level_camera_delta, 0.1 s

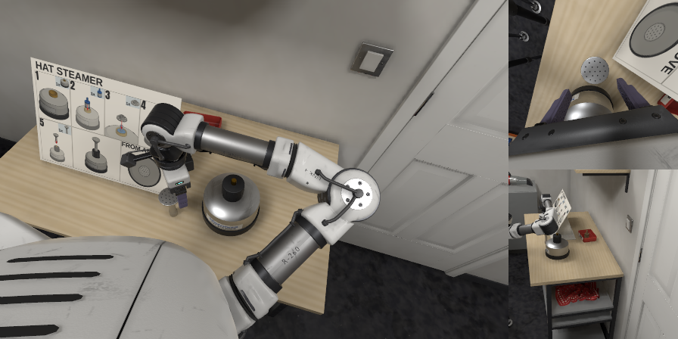R -121 609 365, 0 100 0, -44 0 90, 84. Base. Camera 1548, 10 81 58, 99 -12 0

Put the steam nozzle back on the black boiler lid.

R479507496500492500500 B500500500
